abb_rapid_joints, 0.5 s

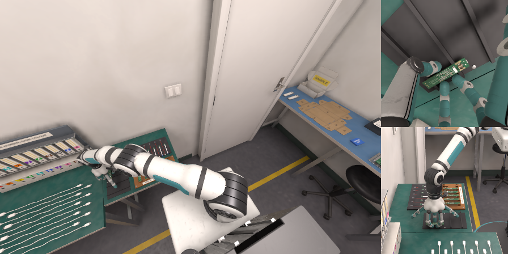R joints -48 82 42 0 55 -43, 536 535 821, 0 0 -100, -2 100 0, 28, tips 0 -22 147, 113 -37 129, 13 18 147, -12 17 147, -113 -36 129. Torso joints 790. Base. Camera 13 160 1731, 58 -26 -77, -40 -92 0
MoveAbsJ [-48.3,81.8,42.3,-0.1,55.5,-42.9], vmax, fine, tool0;
g_MoveTo 27.8;
Set_thumb [0.0,-22.3,146.8];
Set_index [112.6,-36.5,129.0];
Set_middle [12.8,17.9,147.1];
Set_ring [-12.4,17.4,147.1];
Set_little [-112.7,-36.3,129.4];
Set_torso [790.0];
Set_base [0.0,0.0,0.0];

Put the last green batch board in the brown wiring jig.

MoveAbsJ [-48.3,81.8,42.5,-0.1,55.2,-42.9], vmax, fine, tool0;
g_MoveTo 5.0;
Set_thumb [0.0,-16.3,146.8];
Set_index [112.7,-36.4,128.9];
Set_middle [9.2,13.0,146.9];
Set_ring [-8.2,12.1,147.1];
Set_little [-112.7,-36.2,129.4];
Set_base [0.1,-0.1,0.0];
